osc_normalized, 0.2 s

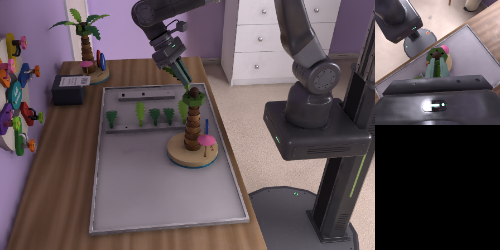R 489 53 273, -50 29 -81, 49 87 0, 11. Base. Camera 625 1091 838, -11 -81 -57, -99 12 2

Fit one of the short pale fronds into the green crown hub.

[-0.003, -0.001, -0.005, -0.004, -0.002, 0.005, 0.99, 0.000, 0.000, 0.000]
